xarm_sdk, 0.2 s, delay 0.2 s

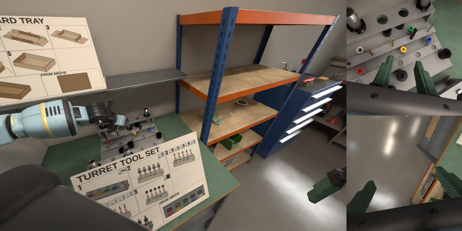R 319 -279 303, 0 1 -100, 17 99 1, 110. L 511 461 168, 61 10 -79, 16 -99 0, 38. Base. Camera 116 30 603, 76 28 -58, 34 -94 0
right.set_servo_cartesian([319.2, -279.4, 303.2, 179.5, -0.3, 170.2])
right.set_gripper_position(850)
left.set_servo_cartesian([510.6, 461.2, 168.0, 179.7, -38.1, 9.6])
left.set_gripper_position(294)
base.move(0.0, 0.0, 0.0)

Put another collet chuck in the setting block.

right.set_servo_cartesian([319.3, -279.5, 302.9, 179.5, -0.3, 170.2])
left.set_servo_cartesian([524.3, 540.0, 164.5, 180.2, -54.1, 46.3])
base.move(0.0, -0.2, 0.0)
